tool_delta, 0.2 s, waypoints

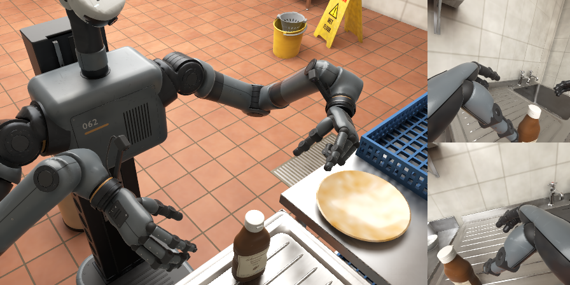R -57 602 426, 78 62 12, 26 -14 -95, 74, tips 17 1 124, 28 92 125, 6 92 125, -17 92 121. L 215 567 585, -64 55 -54, -38 38 84, 71, tips 17 13 122, 29 -105 124, 6 -44 75, -13 -40 67. Camera 840, 0 67 75, 100 -1 0

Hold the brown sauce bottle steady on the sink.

R481474561512495502501t500499500i500500500m500500500r500500500 L471498555481502528500t500500500i500500500m500500500r500501500
